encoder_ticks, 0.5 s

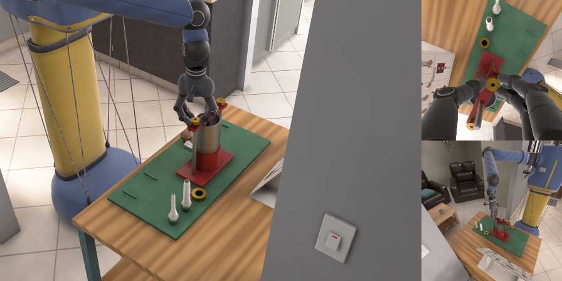R joints 105 38 -115 86 -72 17 -61, 861 -277 1142, -3 9 -100, -94 -34 0, 20, tips 0 -22 175, 15 21 177, -15 20 177. Torso joints 893. Base. Camera 1561 -1261 2030, -42 65 -63, 82 58 5
3237,2476,744,3031,1223,2240,1350,20,0,-22,175,15,21,177,-15,20,177,893,0,0,2048

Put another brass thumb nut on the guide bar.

3200,2515,823,3078,1206,2145,1978,5,0,-6,169,15,8,173,-15,9,173,891,0,0,2048
